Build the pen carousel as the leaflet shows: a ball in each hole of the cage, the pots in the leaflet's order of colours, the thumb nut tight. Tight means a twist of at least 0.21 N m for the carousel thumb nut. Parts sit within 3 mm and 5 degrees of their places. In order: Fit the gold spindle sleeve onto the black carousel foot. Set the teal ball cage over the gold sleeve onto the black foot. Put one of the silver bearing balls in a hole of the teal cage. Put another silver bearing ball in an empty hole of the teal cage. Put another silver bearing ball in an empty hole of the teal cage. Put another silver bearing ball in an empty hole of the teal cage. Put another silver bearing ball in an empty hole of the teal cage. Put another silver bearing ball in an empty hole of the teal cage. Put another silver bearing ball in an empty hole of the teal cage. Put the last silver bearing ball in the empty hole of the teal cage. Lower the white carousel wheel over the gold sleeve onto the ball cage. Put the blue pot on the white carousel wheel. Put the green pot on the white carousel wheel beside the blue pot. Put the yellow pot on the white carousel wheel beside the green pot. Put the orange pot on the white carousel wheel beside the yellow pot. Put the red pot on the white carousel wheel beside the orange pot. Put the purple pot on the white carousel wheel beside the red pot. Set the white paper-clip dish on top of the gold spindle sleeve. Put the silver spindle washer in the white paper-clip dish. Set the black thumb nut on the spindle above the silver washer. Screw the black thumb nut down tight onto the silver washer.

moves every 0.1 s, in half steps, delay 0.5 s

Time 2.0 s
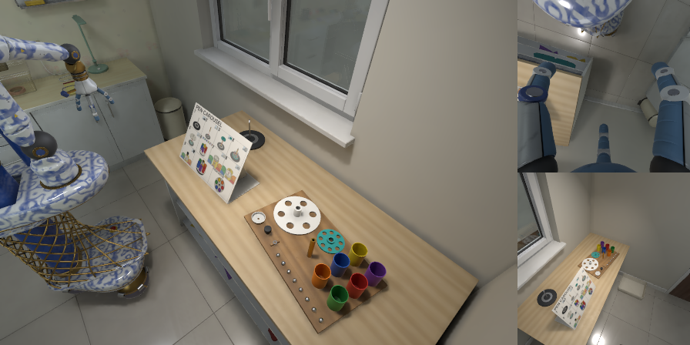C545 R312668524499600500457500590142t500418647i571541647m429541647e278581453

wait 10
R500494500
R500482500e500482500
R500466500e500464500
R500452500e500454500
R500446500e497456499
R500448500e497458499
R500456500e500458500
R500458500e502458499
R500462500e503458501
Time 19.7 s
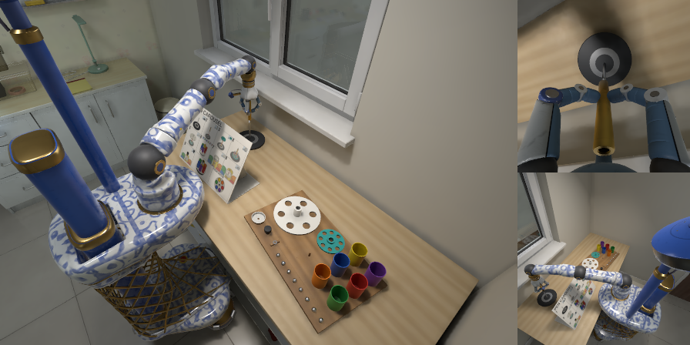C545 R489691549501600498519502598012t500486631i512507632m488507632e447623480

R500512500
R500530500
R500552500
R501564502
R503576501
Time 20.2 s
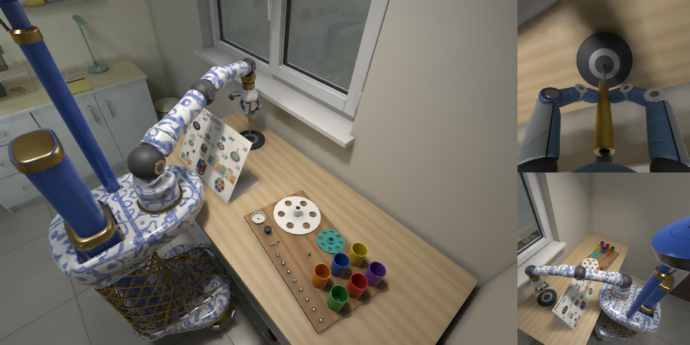C545 R489693549501600498519502598012t500486631i512507632m488507632e447624480

R503578501
R501574502
R501564502
R503546501
R503530501t500506497i490496494m509495494
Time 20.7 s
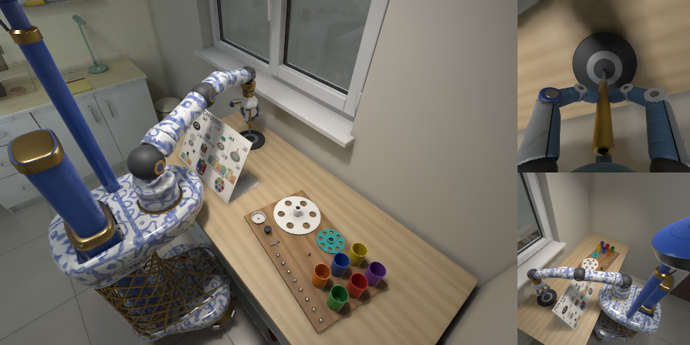C545 R489707548501600498519502598012t500485632i512507631m488506631e448629481

R503514501t500502499i496499498m503498498
Rt500499500i500501500m499500500
Rt500499500i501501500m499501500
R501500502t500498500i501501500m498501500
Rt500498500i502501500m498502500
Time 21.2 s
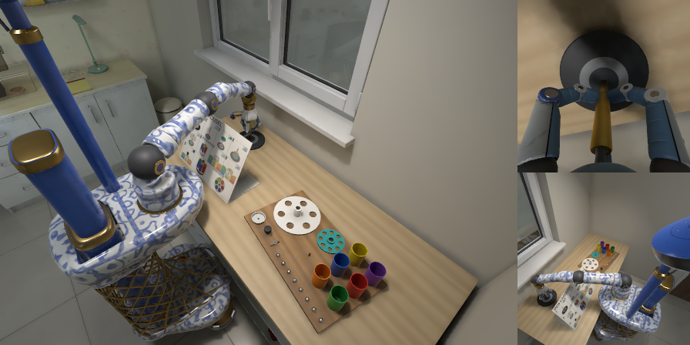C545 R489722548501600498519502598012t500485632i512507631m488506631e448637482

Rt500495500i505503500m494504500
Rt500494500i505504500m494504501
Ri504503501
Rt500499500
R500498500
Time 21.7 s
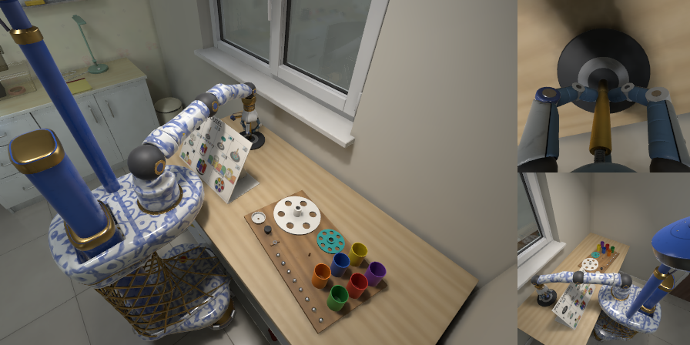C545 R490722549502600498519502598017t500482632i514508632m486507631e449638482

R500484500
R499466498
R499442498
R499426498
R500418500
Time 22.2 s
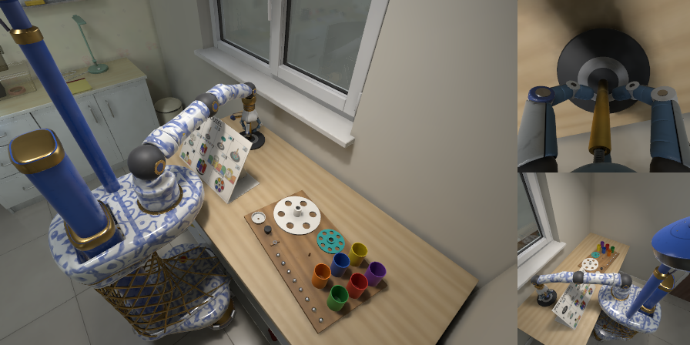C545 R490722549501600498519502598029t500477632i519511633m481511632e449638482

R500420496
R507432475e489440489
R516448450t500498500i503502500m498502500
R528466423t500495500i505503500m496503500
R537482406
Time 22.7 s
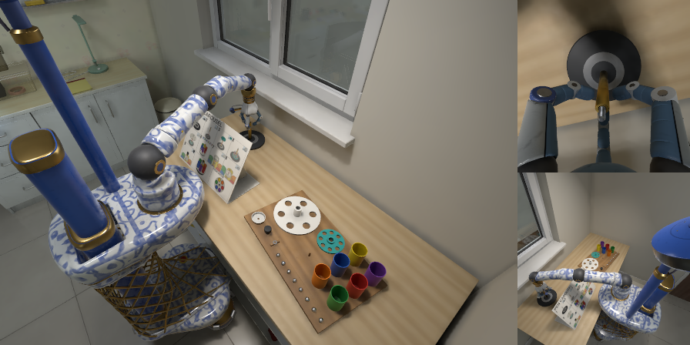C545 R490707549502600498519501598029t500477632i519511633m481511632e448628481

R542494400
R545502401
R549508399
R548512402498498501500
R548514404
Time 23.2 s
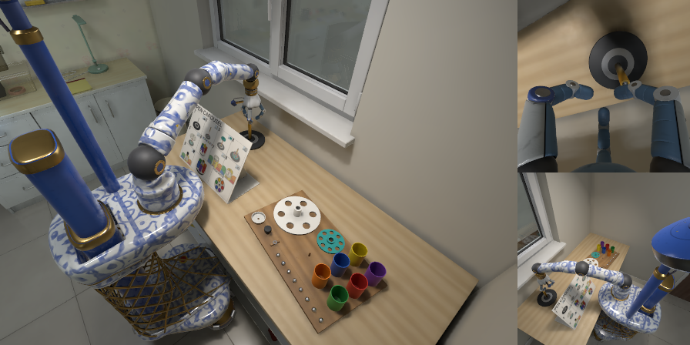C545 R495695534502600499519501598037t500473632i523513633m478513632e446607473

R548514404500500500500
R550514403
R550514403
R550516403e529494466
R550516403e530498468
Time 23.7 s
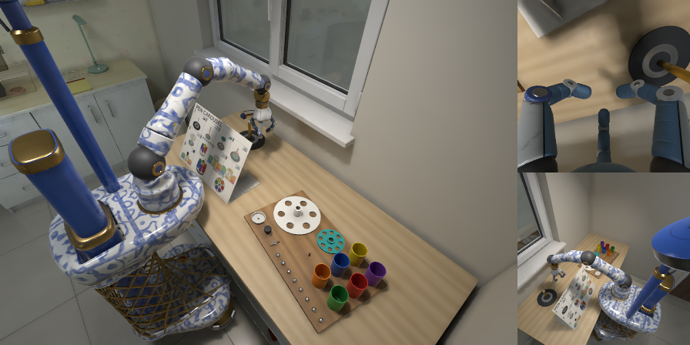C545 R508697507501600498518501598039t500472632i524514633m477514632e452596462

R548516404
R548516404
R549516401500500500500
R549516401
R550516403
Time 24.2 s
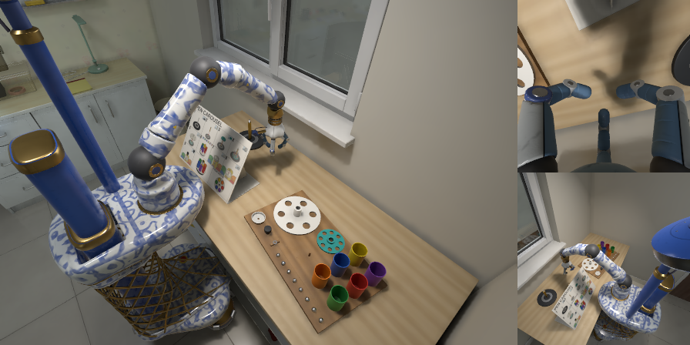C545 R521701481501600499518501598039t500472632i524514633m477514632e460592451

R550516403500500500500
R550516403
R549518401
R549518401
R549518401
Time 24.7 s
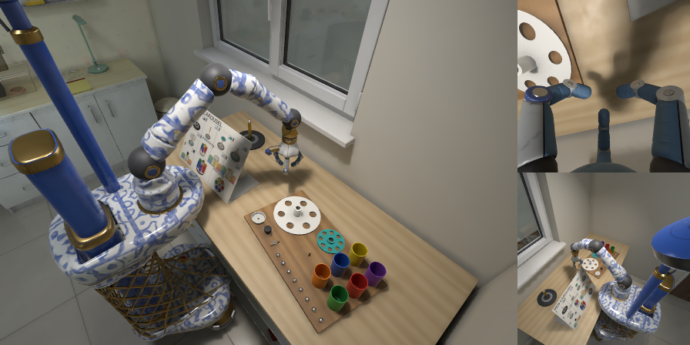C545 R534706455501600499518501598039t500472632i524514633m477514632e470594440

R549518401e535534455
R550518403e533538456
R550518403
R549518401
R549518401
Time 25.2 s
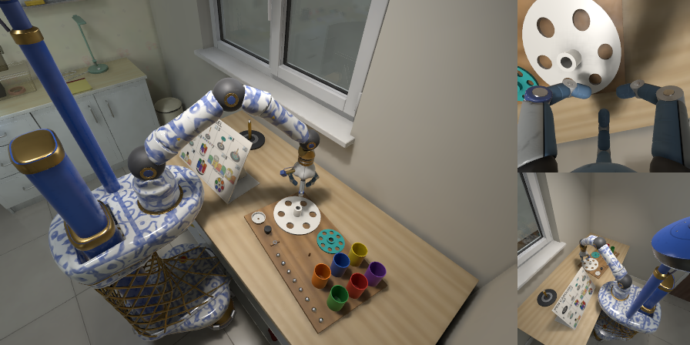C545 R547710430500600499518501598039t500472632i524514633m477514632e480600426

R548518404
R546522409
R541524418
R530526442
R518526466
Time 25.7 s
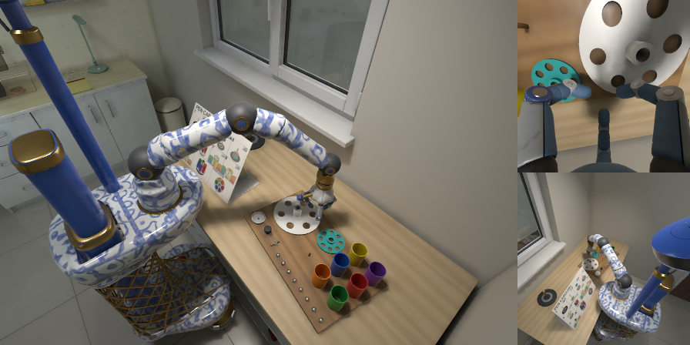C545 R560715404500600499518501598039t500472632i524514633m477514632e489612413

R507516486
hold
R500500500502500499500
hold
hold
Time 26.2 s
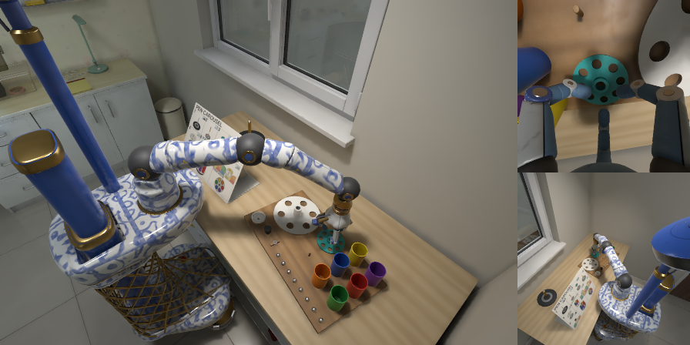C545 R569722386500600499518501598039t500472632i524514633m477514632e494630401

R501508502
R500520500
R498534501
R498540501
R498534501
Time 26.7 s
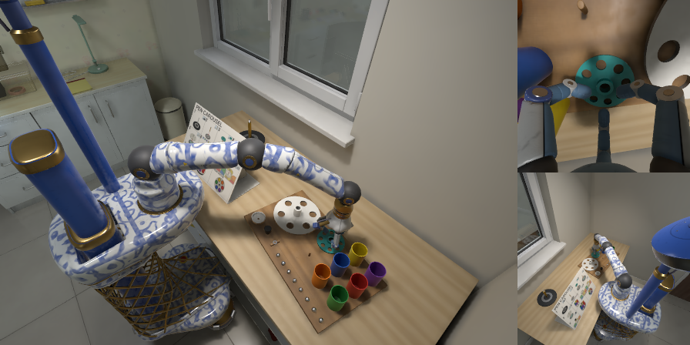C545 R569723385500600500518500598039t500472632i524514633m477514632e494630400

R500524500t500504500i497498500m502499500
R500512500t500507500i496497500m504497500
hold
R500508500i496498501m503498501
Ri497498501m503498501
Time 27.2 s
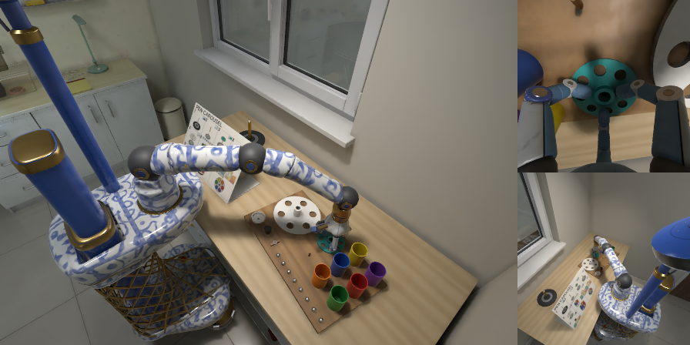C545 R569731385500600500518500598039t500472632i524514633m477514632e495636400

Rt500497501i501501501m503498501
Rm504498501
Rt500501500i497499499m503499499
Rt500507497i489495495m509495495
Rt500512494i483491490m514492490
Rt500511494i483491489m516491489
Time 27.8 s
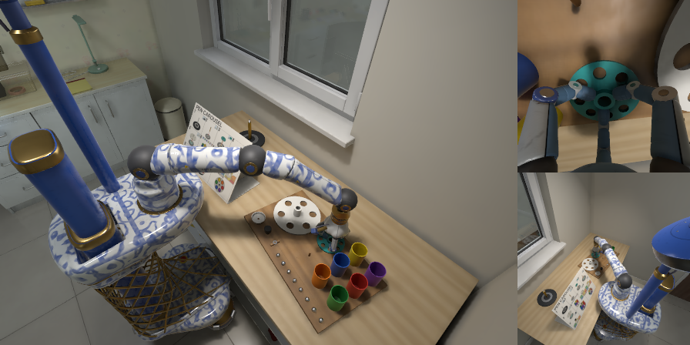C545 R569731386500600500518500598027t500478632i520511632m482510632e495637400

R497504499
R497490499
R498470501
R497450508m515491489
R491442521
R481442547500502500500
R468446574
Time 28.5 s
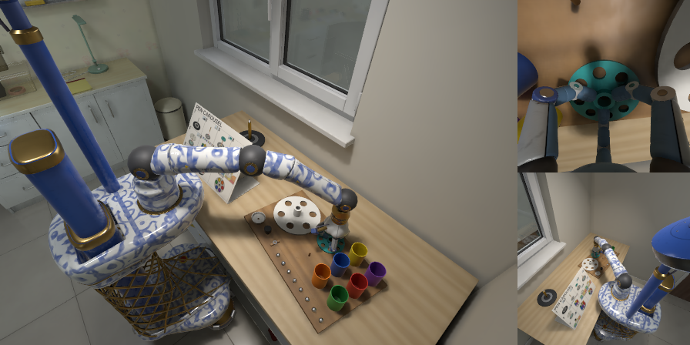C545 R569731385500600500518500598024t500480631i519510631m484510631e495636400

R461454592e475422565
R457462598499502503500
R454466602
R453470600501502502500
R453474600
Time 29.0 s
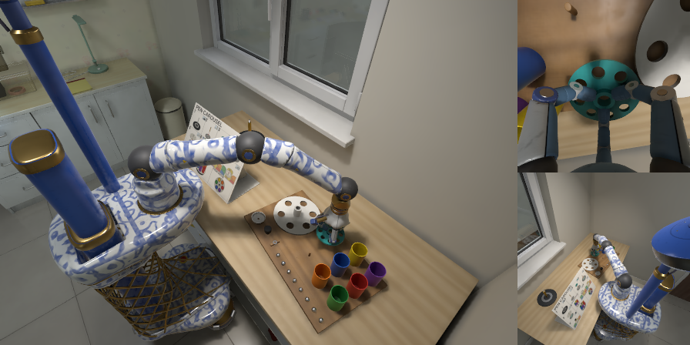C545 R566719392501600500519500598024t500480631i519510631m484510631e492619406

R452478598
R451478601
R449478602501502502500
R450480603
R451482601
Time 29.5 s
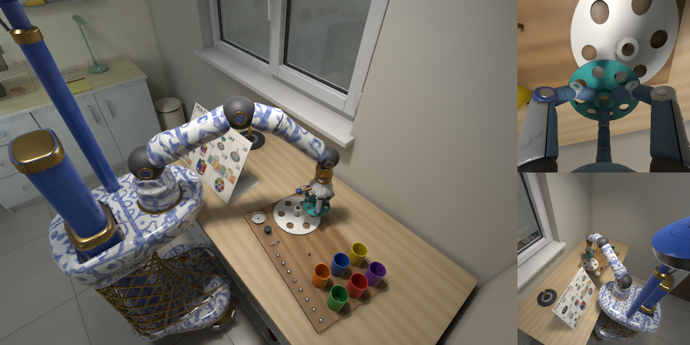C545 R554709418501600500520500598024t500480631i519509631m484510631e483603422

R451484601
R449484602500502500500i482493489m514491489e462490553
R451484601
R449484602501502502500
R451486599
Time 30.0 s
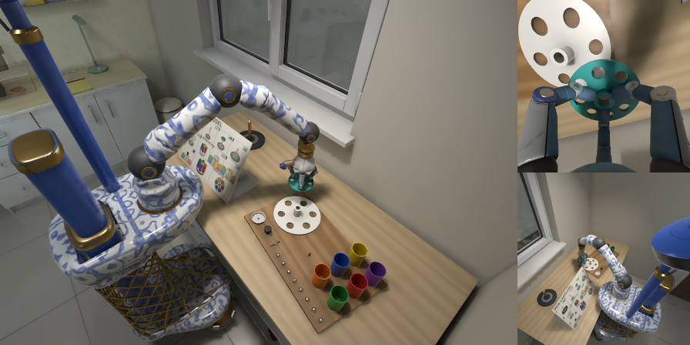C545 R542704445501600500521500598024t500480631i519509631m484510631e473595435

R451488599
R449488602
R449488602500502500500
R449488602
R449488600
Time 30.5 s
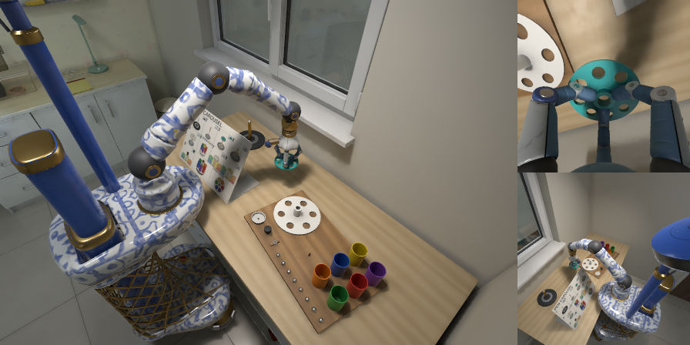C545 R529700472500600500523500597024t500480631i519510631m484509631e463593447

R451488599
R451490599502502499500
R449488602e472530547
R449488600e474536548
R451488599501502502500e480546545
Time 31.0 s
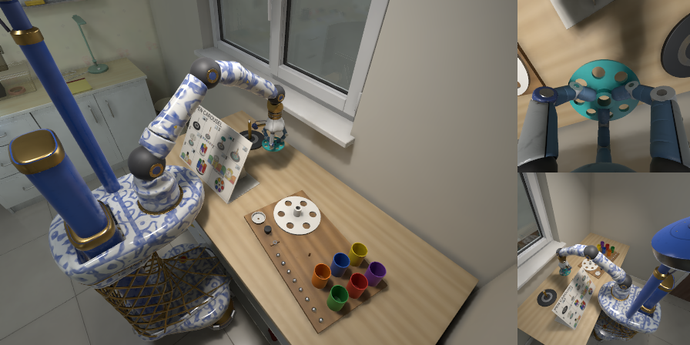C545 R515697499501600500524500597024t500480631i519510631m484509631e455595459

R452490598
R453492596
R457498588502502499500
R468508563
R483516537
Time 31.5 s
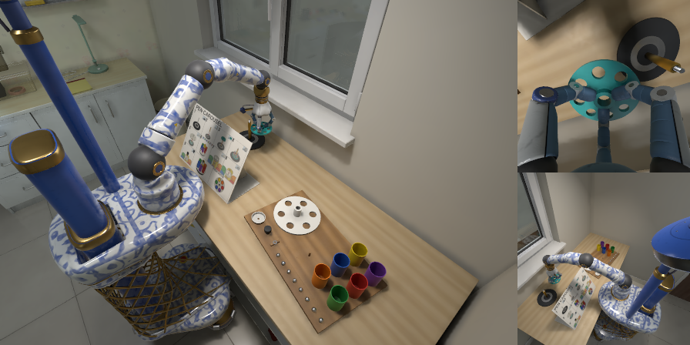C545 R502694526501600500525500597024t500480631i519510631m484509631e449605471

R494512516
hold
hold
R500498500
R500500500
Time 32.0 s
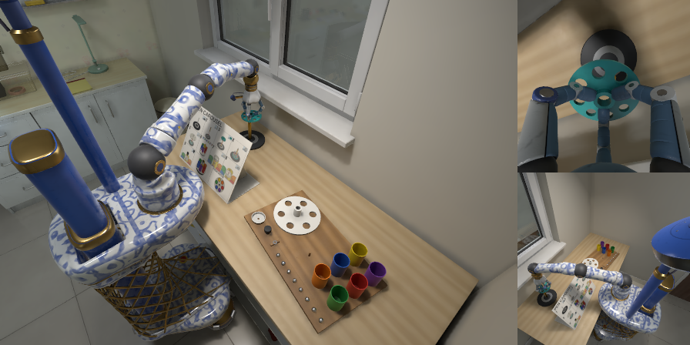C545 R491694547501600500527500596024t500480631i519510631m484509631e447622479

R497504499
R496510500
R495512498
R495512498
R497516499
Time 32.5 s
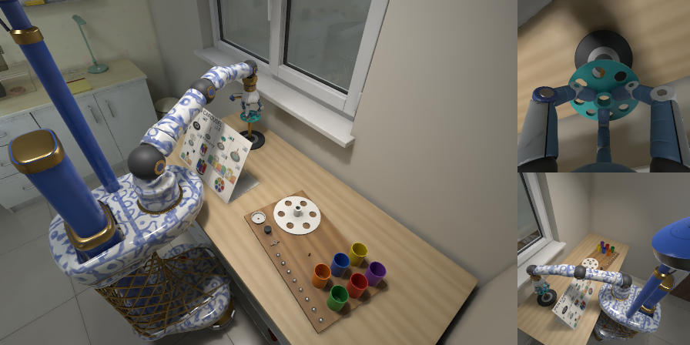C545 R491695548500600500526499596024t500480631i519510631m484509631e447623479

R498522501
R500524500
R500520500
R500516500
R502514499
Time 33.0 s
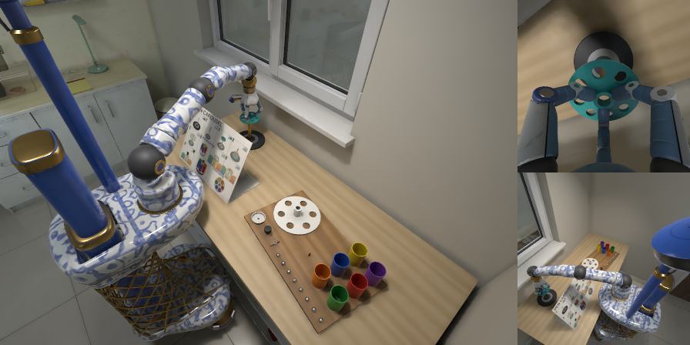C545 R490698548500600501526499596024t500480631i519510631m484509631e446622480

R502512499
R500512500i482494489
R500508500
R500504500
hold
